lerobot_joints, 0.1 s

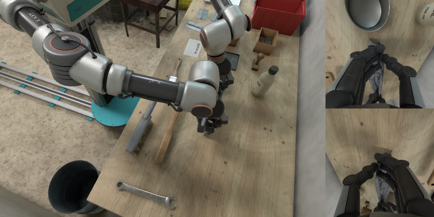R joints 89 18 -102 42 -83 64 8, 786 -163 101, 29 8 -95, -91 -27 -30, 0, tips 0 -12 145, 23 -2 146, 0 5 147, -23 -1 146. L joints 91 -3 -105 38 -92 72 59, 737 1 101, 29 8 -95, 92 27 30, 0, tips 0 13 145, 23 2 146, 0 -5 148, -23 1 146. Torso joints 766. Base. Camera 810 -503 709, -29 42 -86, 83 55 -1
{"right_j1.pos": 89.2, "right_j2.pos": 17.6, "right_j3.pos": -102.4, "right_j4.pos": 41.8, "right_j5.pos": -83.4, "right_j6.pos": 63.9, "right_j7.pos": 7.6, "right_grip.pos": 0, "right_thumb_x.pos": 0.0, "right_thumb_y.pos": -12.1, "right_thumb_z.pos": 144.6, "right_index_x.pos": 23.0, "right_index_y.pos": -2.1, "right_index_z.pos": 145.7, "right_middle_x.pos": 0.0, "right_middle_y.pos": 5.4, "right_middle_z.pos": 147.2, "right_ring_x.pos": -23.0, "right_ring_y.pos": -1.0, "right_ring_z.pos": 145.9, "left_j1.pos": 90.9, "left_j2.pos": -2.7, "left_j3.pos": -105.0, "left_j4.pos": 37.9, "left_j5.pos": -92.4, "left_j6.pos": 72.1, "left_j7.pos": 59.4, "left_grip.pos": 0, "left_thumb_x.pos": 0.0, "left_thumb_y.pos": 12.7, "left_thumb_z.pos": 145.2, "left_index_x.pos": 23.0, "left_index_y.pos": 1.7, "left_index_z.pos": 146.0, "left_middle_x.pos": 0.0, "left_middle_y.pos": -5.0, "left_middle_z.pos": 147.7, "left_ring_x.pos": -23.0, "left_ring_y.pos": 1.4, "left_ring_z.pos": 145.7, "t1.pos": 766.1, "forward.pos": 0.0, "left.pos": 0.0, "turn_left.pos": 0.0}

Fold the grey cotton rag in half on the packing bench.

{"right_j1.pos": 87.5, "right_j2.pos": 14.8, "right_j3.pos": -100.5, "right_j4.pos": 35.8, "right_j5.pos": -84.4, "right_j6.pos": 55.9, "right_j7.pos": 4.7, "right_grip.pos": 0, "right_thumb_x.pos": 0.0, "right_thumb_y.pos": -8.6, "right_thumb_z.pos": 143.3, "right_index_x.pos": 23.0, "right_index_y.pos": -2.3, "right_index_z.pos": 145.6, "right_middle_x.pos": 0.0, "right_middle_y.pos": 0.9, "right_middle_z.pos": 145.5, "right_ring_x.pos": -23.0, "right_ring_y.pos": -1.4, "right_ring_z.pos": 145.7, "left_j1.pos": 91.2, "left_j2.pos": -4.2, "left_j3.pos": -107.4, "left_j4.pos": 34.1, "left_j5.pos": -97.4, "left_j6.pos": 66.4, "left_j7.pos": 59.9, "left_grip.pos": 0, "left_thumb_x.pos": 0.0, "left_thumb_y.pos": 7.7, "left_thumb_z.pos": 143.5, "left_index_x.pos": 23.0, "left_index_y.pos": 1.8, "left_index_z.pos": 146.0, "left_middle_x.pos": 0.0, "left_middle_y.pos": 0.7, "left_middle_z.pos": 145.6, "left_ring_x.pos": -23.0, "left_ring_y.pos": 2.0, "left_ring_z.pos": 146.1, "t1.pos": 766.1, "forward.pos": -0.1, "left.pos": -0.1, "turn_left.pos": 0.0}
